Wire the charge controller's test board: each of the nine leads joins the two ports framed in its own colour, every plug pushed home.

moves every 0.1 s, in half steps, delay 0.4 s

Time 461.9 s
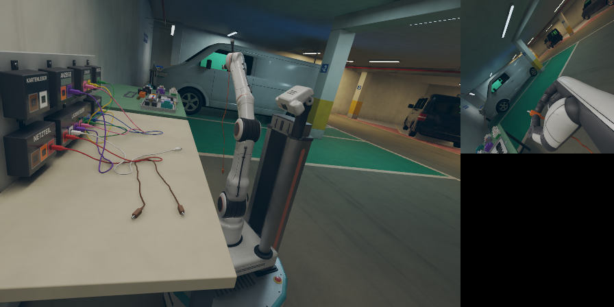C518 R494502647445524580582500557000t526551654i526578657m509564588r485562579l468559572e528558501

hold
hold
hold
hold
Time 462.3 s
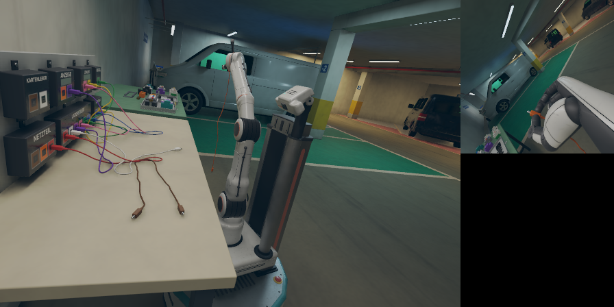C518 R494502647445524580582500557000t526551654i526578657m509564588r485562579l468559572e528558501

hold
hold
hold
hold
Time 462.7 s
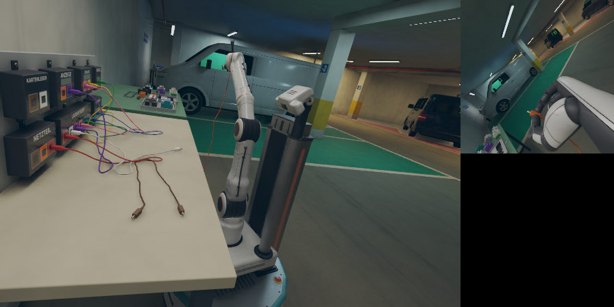C518 R494502647445524580582500557000t526551654i526578657m509564588r485562579l468559572e528558501

hold
hold
hold
hold
